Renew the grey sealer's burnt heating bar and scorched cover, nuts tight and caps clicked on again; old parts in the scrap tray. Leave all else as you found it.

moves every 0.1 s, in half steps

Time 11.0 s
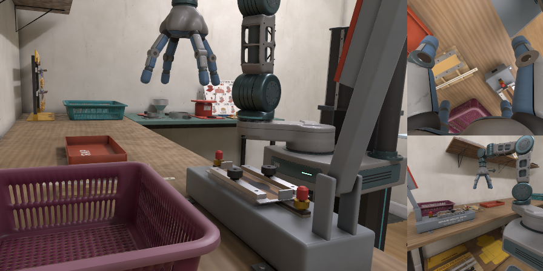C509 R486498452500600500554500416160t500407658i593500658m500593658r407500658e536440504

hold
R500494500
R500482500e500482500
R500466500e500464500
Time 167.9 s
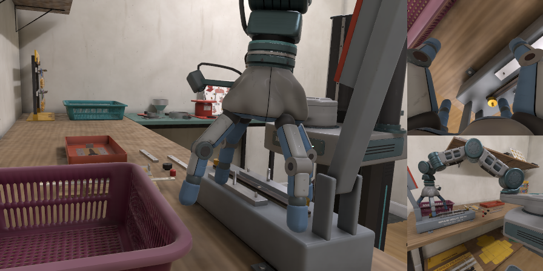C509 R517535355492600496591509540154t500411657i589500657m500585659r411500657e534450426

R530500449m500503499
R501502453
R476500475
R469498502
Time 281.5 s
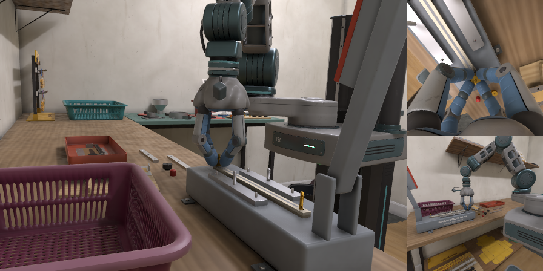C509 R507537416500600500445499584013t500484656i517500656m500516657r485500657e527431472

R500500500498608500500
R500500500500602500500
R500500500500564500500
R500500500500524500500
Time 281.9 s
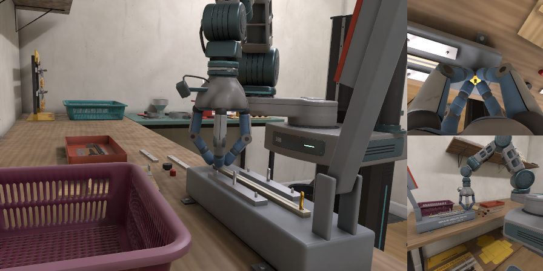C509 R507537416500600500510500600013t500484656i517500656m500516657r485500657e527430472

hold
hold
R500498500500494500500t500507497i489500495m499487494r513500494
R500500500500490500500t500502499i496500498m500496498r504500498
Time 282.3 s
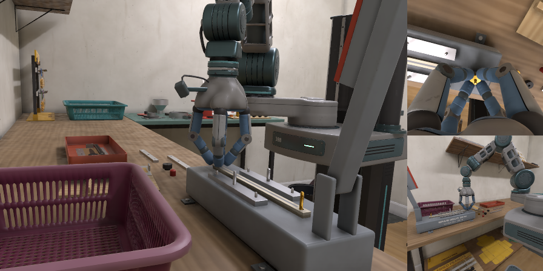C509 R507537416500600500510500599013t500484656i517500656m500516657r484500657e527430472

R500500500500480500500t500499500i501500500m500501500r499500500
R500500500500464500500t500497500i503500500m500503500r497500500
R500500500500434500500t500496500i504500500m500504500r496500500
R500500500500406500500t500497500
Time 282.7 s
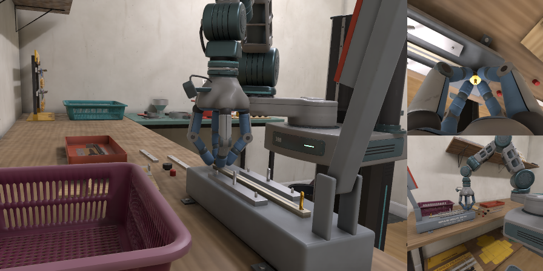C509 R507537416500600500489500599018t500481656i519500657m500519657r482500657e527430472

R500500500500394500500t500499500i501500500
R500500500500392500500t500499500i501500500m500502500r497500500e499508506
R500500500500392500500t500498500i502500500m500502500r497500500
R500498502500392500500t500498501
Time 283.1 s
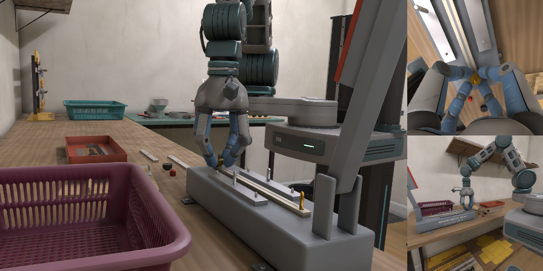C509 R507537416500600500416500555024t500479656i522500657m500522657r478500657e527431472

R500500500500392500500t500498501
R500500500500392500500i501500501
R500500500500392500500m500501500
R500500500500392500500
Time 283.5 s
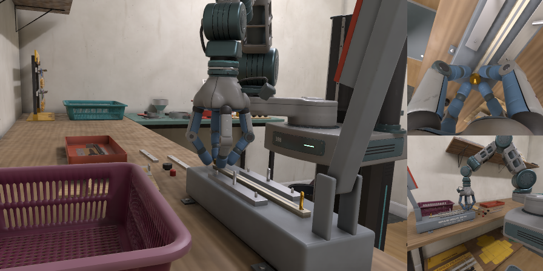C509 R507537416500600500403500477027t500477657i523500657m500523657r477500657e527431472

R500500500500392500500
R500498502500392500500
R500500500500392500500
R500500500502392500500e500506500
